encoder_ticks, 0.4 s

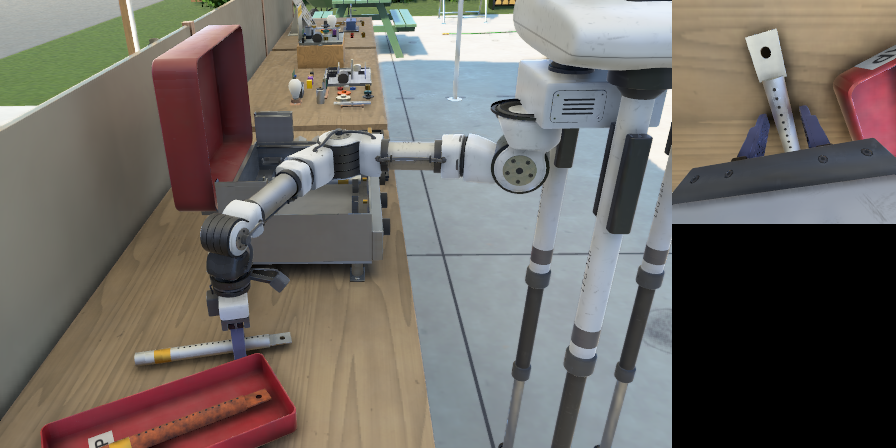R joints 15 89 -93 82 -90 86 -127, 773 254 14, 0 0 -100, -23 97 0, 43. Torso joints 583. Base. Camera 542 1072 674, 5 -89 -45, -100 -4 -3
2223,3066,986,2979,1021,3030,602,43,583,0,0,2048

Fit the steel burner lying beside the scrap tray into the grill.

2224,3066,987,2980,1022,3030,602,3,583,0,0,2048
